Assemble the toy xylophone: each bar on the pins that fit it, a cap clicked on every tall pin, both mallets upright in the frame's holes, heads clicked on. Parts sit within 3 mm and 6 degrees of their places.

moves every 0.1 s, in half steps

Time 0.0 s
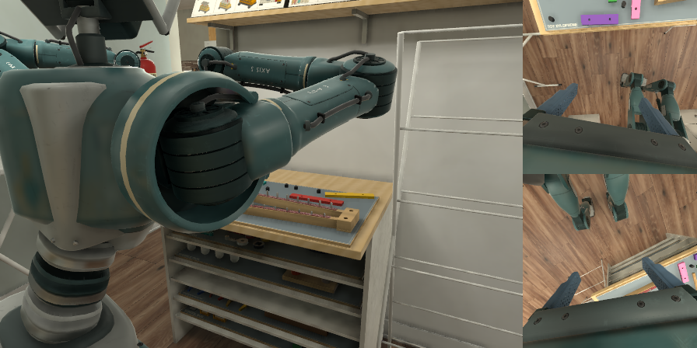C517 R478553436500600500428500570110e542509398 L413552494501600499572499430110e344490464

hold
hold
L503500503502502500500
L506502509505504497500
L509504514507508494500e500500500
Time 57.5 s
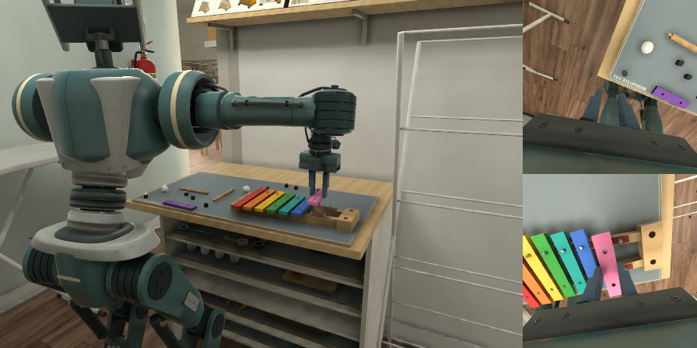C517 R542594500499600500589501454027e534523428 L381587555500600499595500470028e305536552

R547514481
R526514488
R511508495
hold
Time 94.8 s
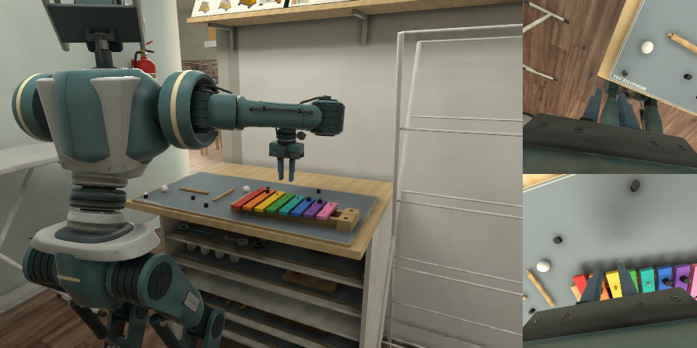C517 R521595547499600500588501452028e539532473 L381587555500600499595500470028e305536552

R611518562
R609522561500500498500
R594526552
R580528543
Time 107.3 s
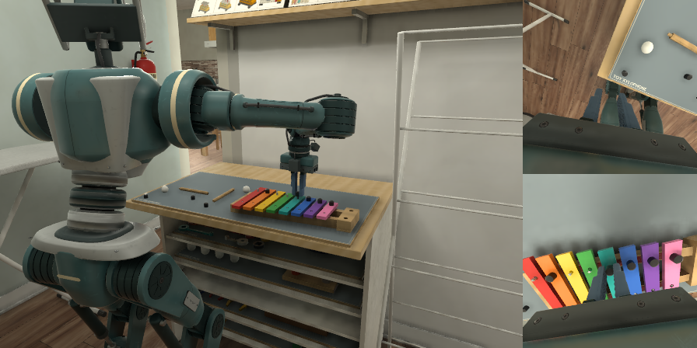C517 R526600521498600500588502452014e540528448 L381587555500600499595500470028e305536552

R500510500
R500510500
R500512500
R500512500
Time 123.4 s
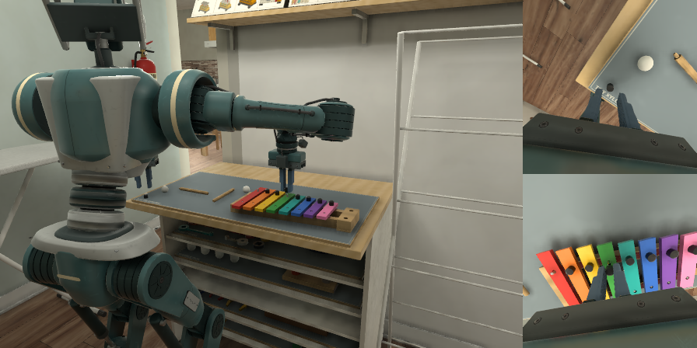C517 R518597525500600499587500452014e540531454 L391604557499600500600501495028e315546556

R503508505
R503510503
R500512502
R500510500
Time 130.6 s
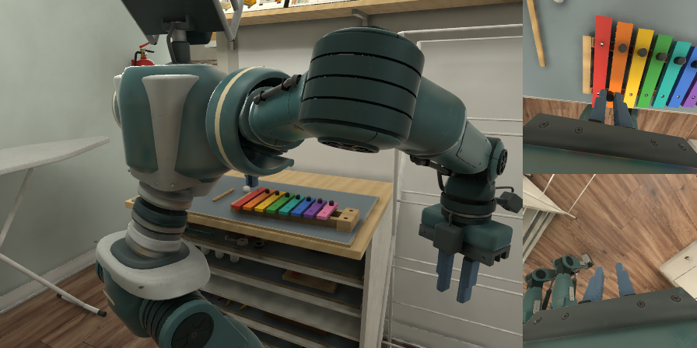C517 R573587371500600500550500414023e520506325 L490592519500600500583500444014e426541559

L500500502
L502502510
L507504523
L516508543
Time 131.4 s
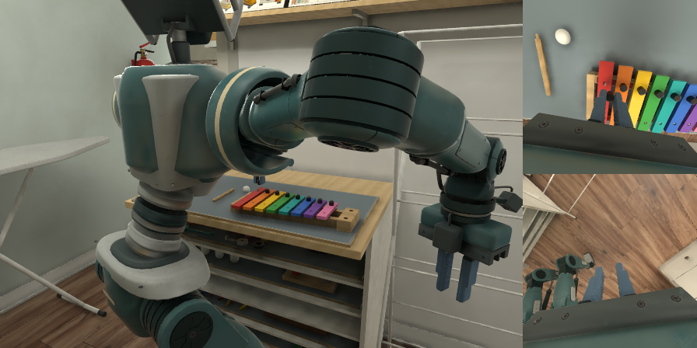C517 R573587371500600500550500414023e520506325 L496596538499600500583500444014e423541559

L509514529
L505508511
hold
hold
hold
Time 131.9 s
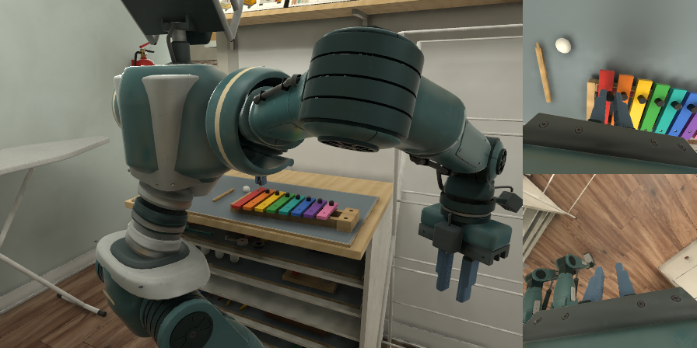C517 R573587371500600500550500414023e520506325 L497597540499600500583501444014e424541559

hold
hold
hold
L502500500
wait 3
L498502499
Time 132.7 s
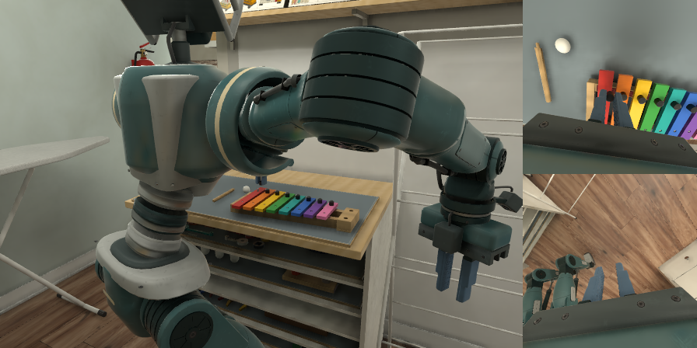C517 R573587371500600500550500414023e520506325 L497597540499600500583501444014e424541559

L496504499498500500500
L492506500
L492508500
L491508498
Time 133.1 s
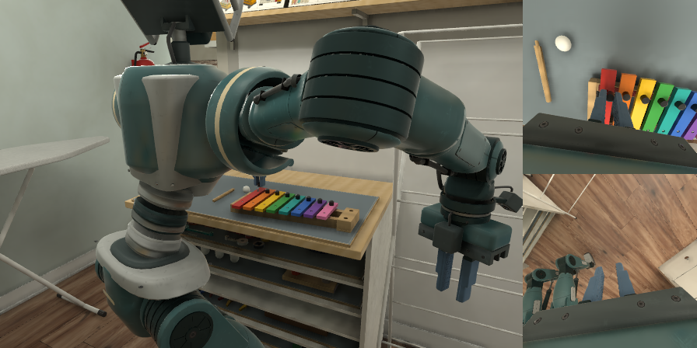C517 R573587371500600500550500414023e520506325 L496599540499600499583500444014e422541559

L492508500
L494508499
L498510499
L500512500
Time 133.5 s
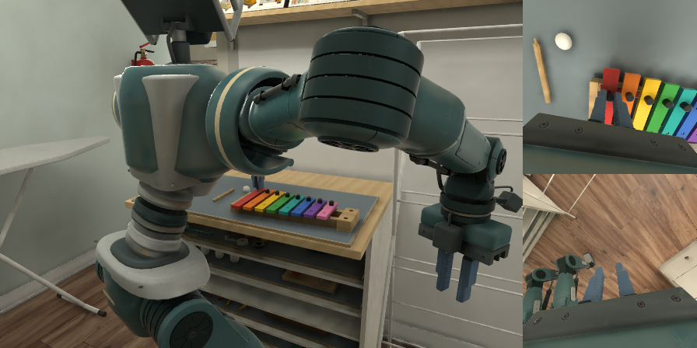C517 R573587371500600500550500414023e520506325 L494601540499600499583500444014e421542559

L500512500
L500512500
L500512500
L500512500
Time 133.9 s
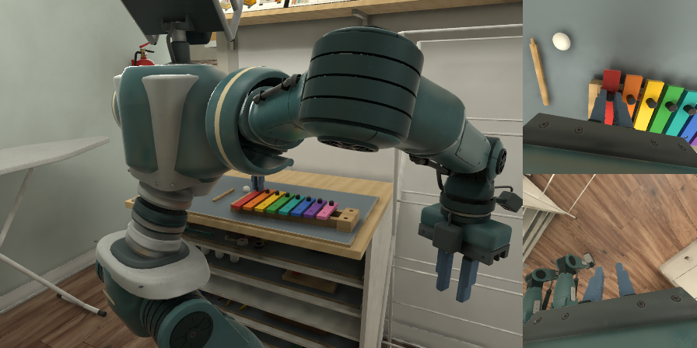C517 R573587371500600500550500414023e520506325 L494603540499600500583500444014e421543559

L500514500
L500518500
L500502502
L502500500
hold
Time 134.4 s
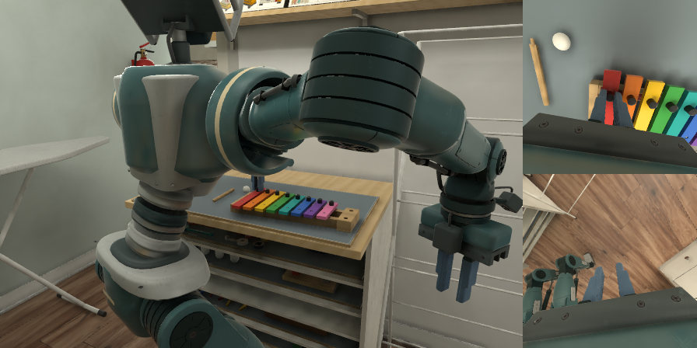C517 R573587371500600500550500414023e520506325 L494603540499600499583501444014e421543559

hold
hold
hold
L502502500500500500510
L503502497
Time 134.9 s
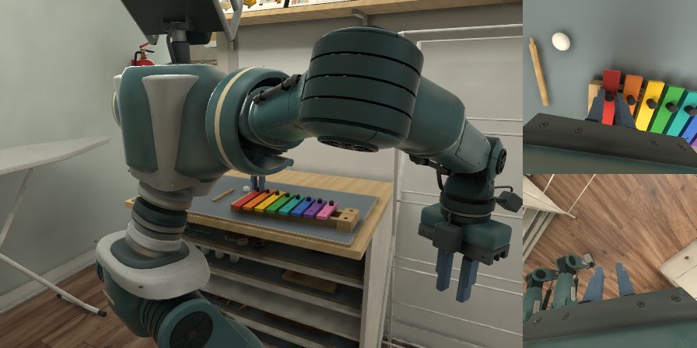C517 R573587371500600500550500414023e520506325 L495603540499600500583501444023e421543559

hold
hold
hold
L500492500
L500480500500500500504
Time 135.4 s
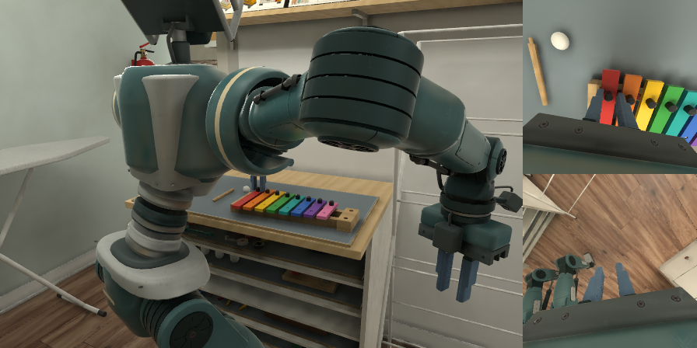C517 R573587371500600500550500414023e520506325 L495603540499600499583501444024e422543559

L497470503500492500500
L493466504500480500500
L487470507500462500500
L482480510500442498500
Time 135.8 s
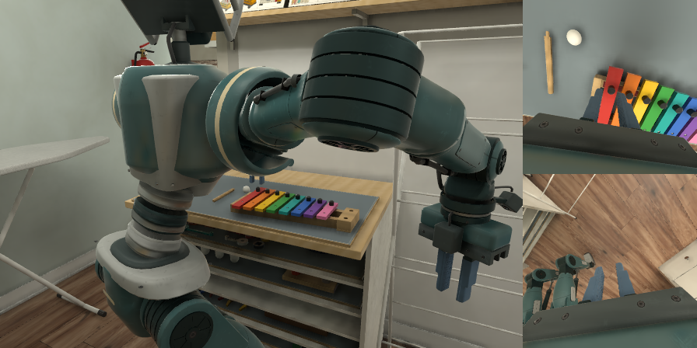C517 R573587371500600500550500414023e520506325 L493596541499600499591501458028e420540559

L476488514500430498500
L475494514500426500500
L476498514500426500500
L476500514500426500500
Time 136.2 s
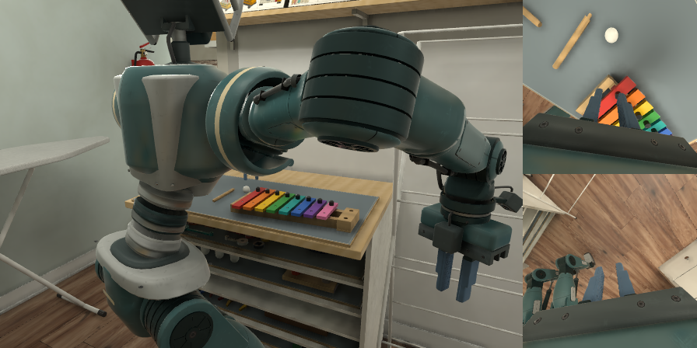C517 R573587371500600500550500414023e520506325 L488594544500600500599500512028e413540558

L476500514500426500500
L476502514500426500500
L475504516500426500500
L477502516500428500500
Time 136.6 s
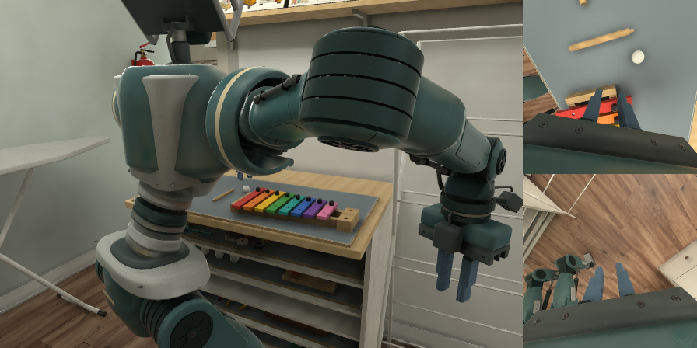C517 R573587371500600500550500414023e520506325 L483594547500600500577500563028e407539557

L476504514500426500500
L476506514500426500500
L476506514500426500500
L476506514500428500500
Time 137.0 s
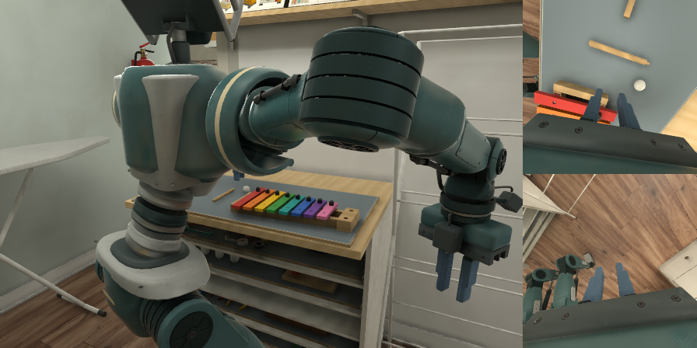C517 R573587371500600500550500414023e520506325 L477596550500600500531500595028e402538556

L476506514500428500500
L475508514500426500500
L476508514500426500500
L476510514500428500500e482488494
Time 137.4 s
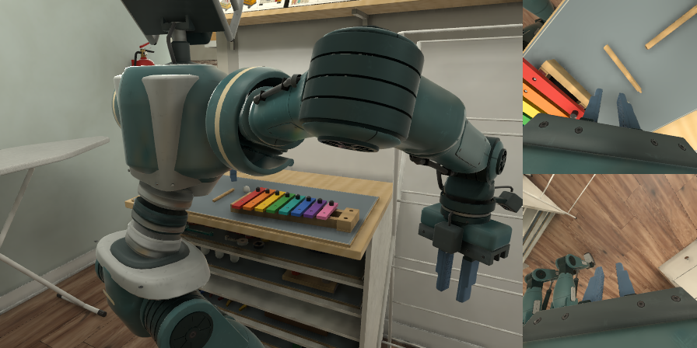C517 R573587371500600500550500414023e520506325 L472597553500600500475500597028e396537554

L476512514500428500500
L477512516500426500500
L476514514500428500500
L478516513500432500500
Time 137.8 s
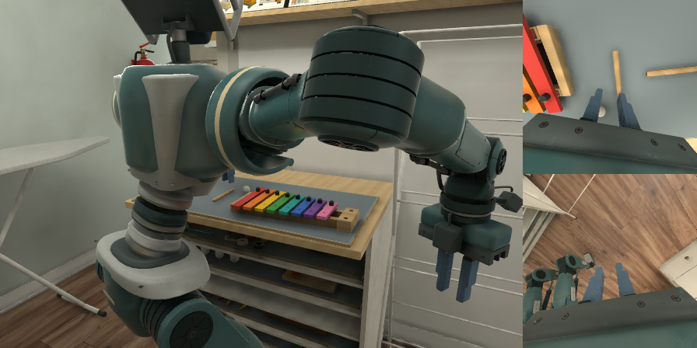C517 R573587371500600500550500414023e520506325 L467600556499600500428499569028e392535553

L482516510500446500500
L489516507500466500500
L495512503500482500500
hold
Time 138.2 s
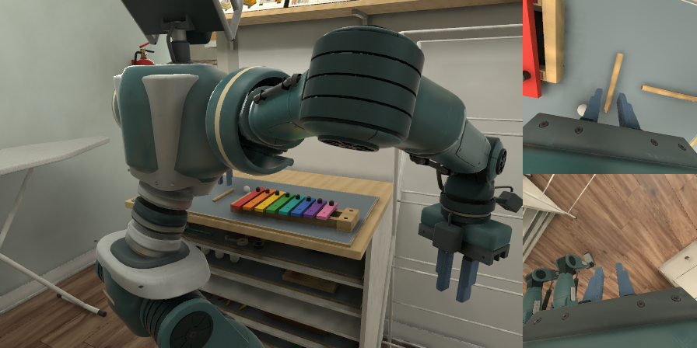C517 R573587371500600500550500414023e520506325 L464603558499600500411499545028e390535552

hold
hold
hold
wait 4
L502504510
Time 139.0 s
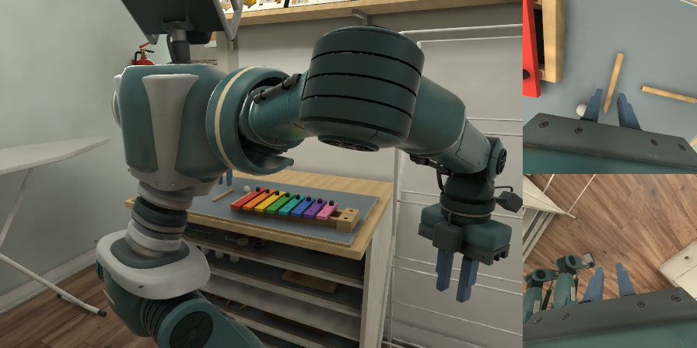C517 R573587371500600500550500414023e520506325 L464604558499600500411499545028e390535552

L506510519498500500500
L512520532
L516528541498500499500
L515532538
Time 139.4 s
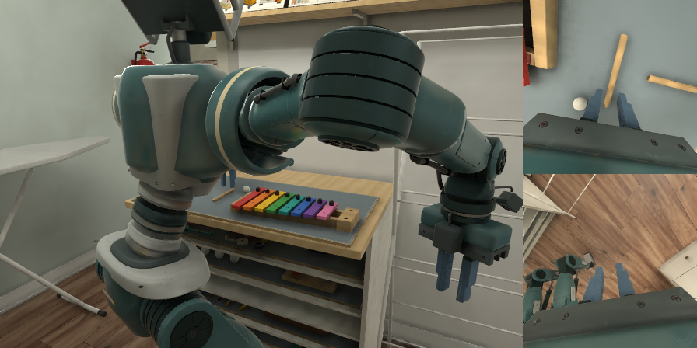C517 R573587371500600500550500414023e520506325 L466609565499600498411500545028e393538553

L510534526
L505530513
L501522504500502500472
L500512500
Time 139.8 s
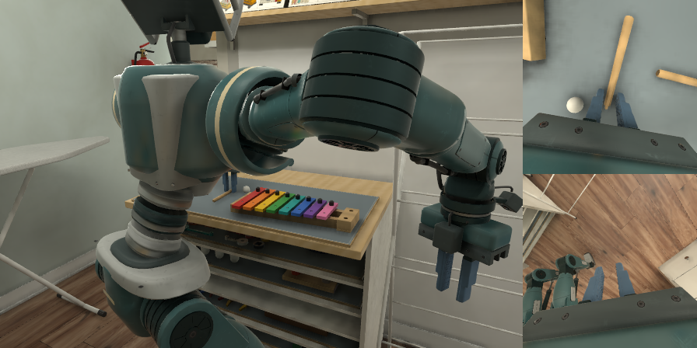C517 R573587371500600500550500414023e520506325 L467614568499600498411500546018e396541553

hold
hold
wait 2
L500498500
L500488500
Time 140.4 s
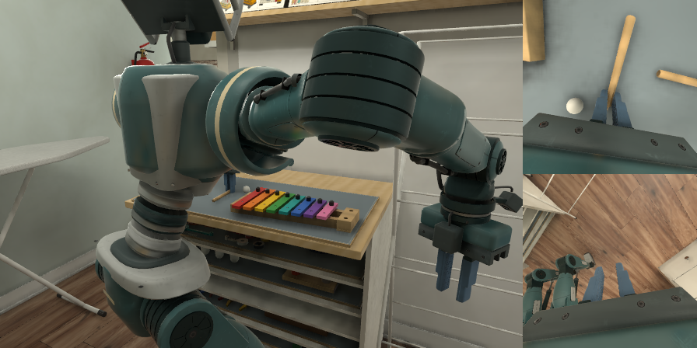C517 R573587371500600500550500414023e520506325 L467614568499600498411500546010e396541553

L502474500502500500500
L511454493505506497500
L525436486509516494500
L547426473518530490500
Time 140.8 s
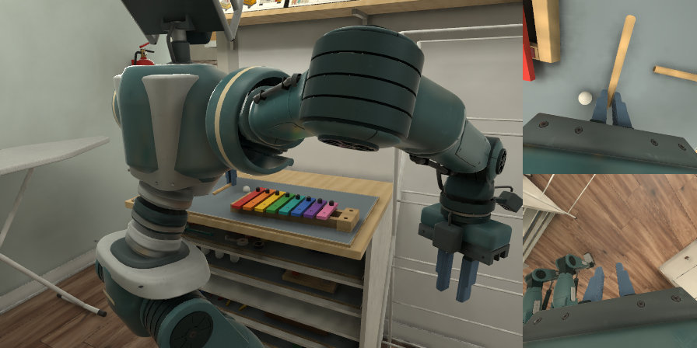C517 R573587371500600500550500414023e520506325 L470605566502600502414501551010e395538553

L569426459525544484500
L587430449527554475500e523494511
L592438444528558469500
L597444440525560465500
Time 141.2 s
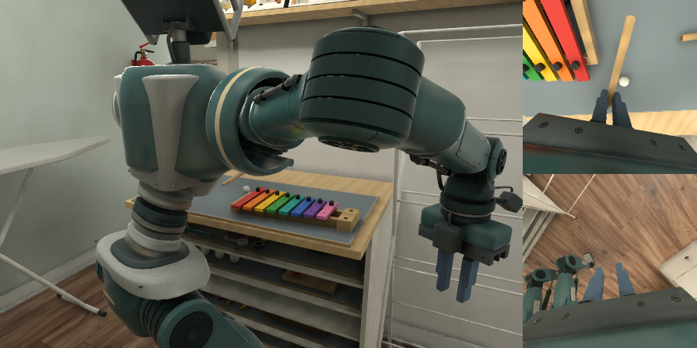C517 R573587371500600500550500414023e520506325 L488589556523596518439500580010e400537556

L600450436520560462500
L600456436515558459500
L599458432511560458500
L599460430507562457500e526512504
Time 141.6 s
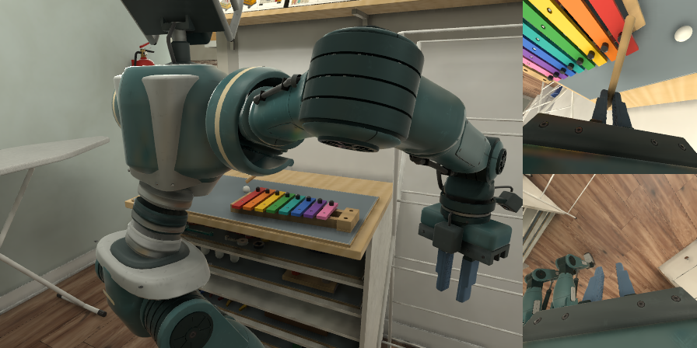C517 R573587371500600500550500414023e520506325 L510579541557581511482500598010e406541557

L594464429502560456500
L594468427496560456500
L592472427490560457500
L587476431485558460500
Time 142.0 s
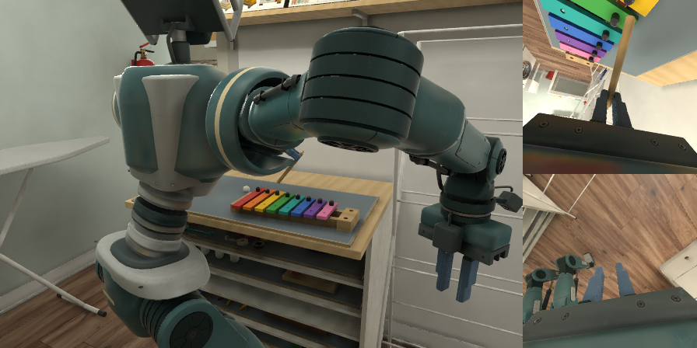C517 R573587371500600500550500414023e520506325 L531572525578559477528500596010e415545557

L579478434483554463500
L579482434480552466500e583574470
L579488434476554467500e605596447
L575496435472554469500e616588432
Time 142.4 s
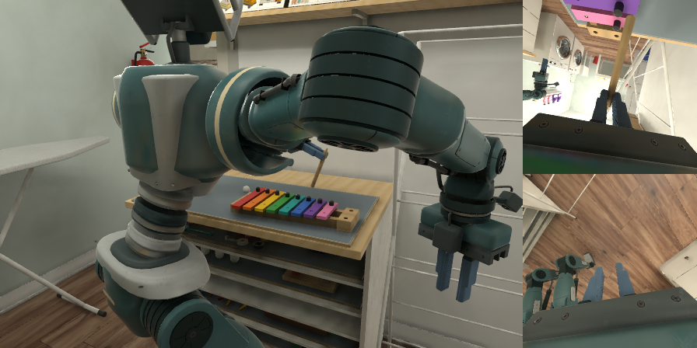C517 R573587371500600500550500414023e520506325 L549568510572532438565502576010e434560551

L570502439473550473500
L561510445474546477500
L549524456477538483500
L536532469483526488500
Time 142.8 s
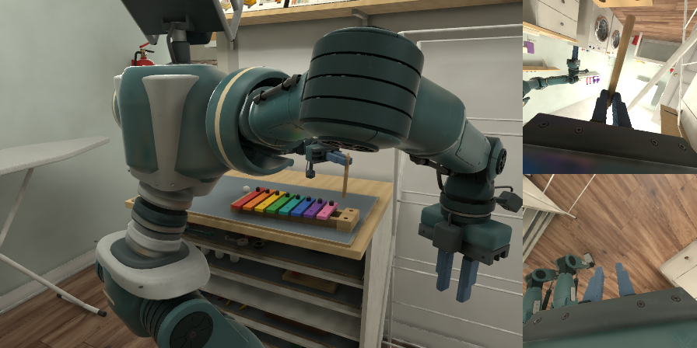C517 R573587371500600500550500414023e520506325 L562570498549506413587501549010e460569535

L519532483490514494500
L507526494
hold
hold
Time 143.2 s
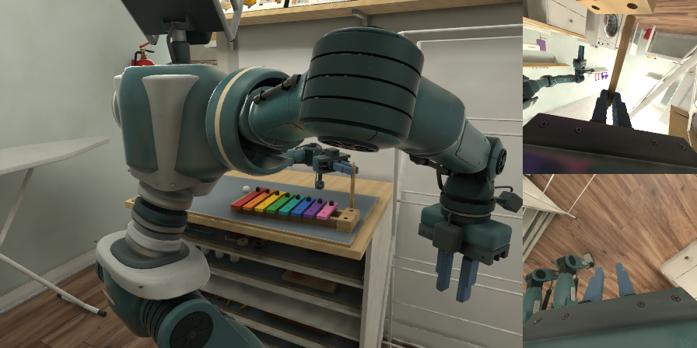C517 R573587371500600500550500414023e520506325 L564575495543500410590501543010e467569530

hold
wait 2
L500502500
L501506498
L501510496
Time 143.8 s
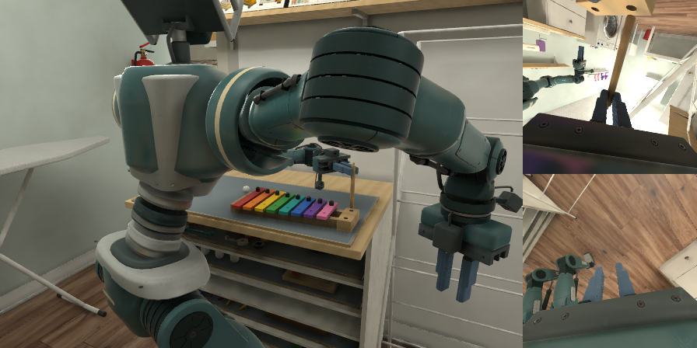C517 R573587371500600500550500414023e520506325 L565576495543501410590501543010e467569530

L499512496
L500512498
L500512500
L500512500500502502500
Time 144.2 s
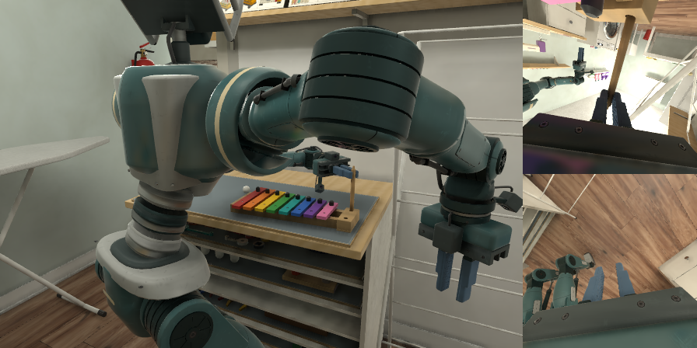C517 R573587371500600500550500414023e520506325 L564578495543500410590501543010e467570529

L500514500500500502500
L502492500
hold
hold
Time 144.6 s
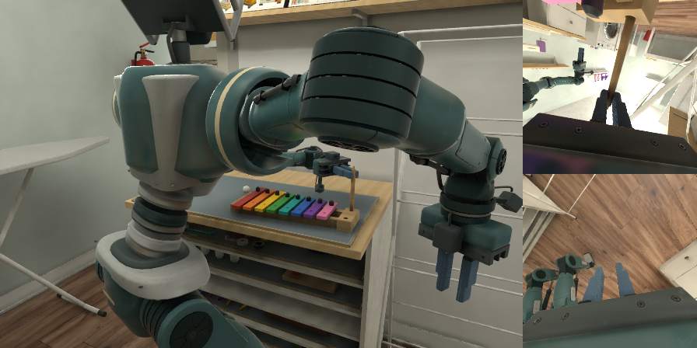C517 R573587371500600500550500414023e520506325 L565578495543501410590501543010e467569529

L500502500500500498500
hold
L500500500500500500500
hold
L500496500
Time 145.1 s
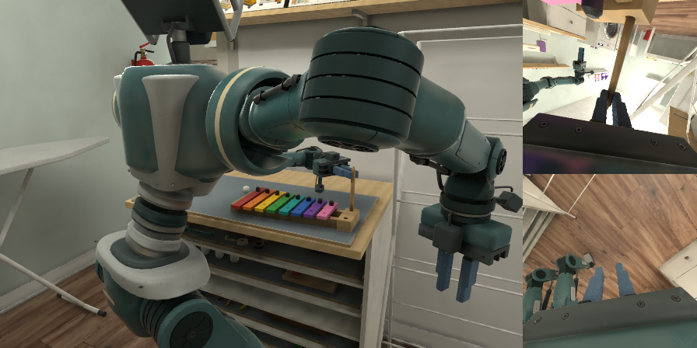C517 R573587371500600500550500414023e520506325 L565578495543501410590501543010e467569529

L500494500
hold
L500500500
L500506498
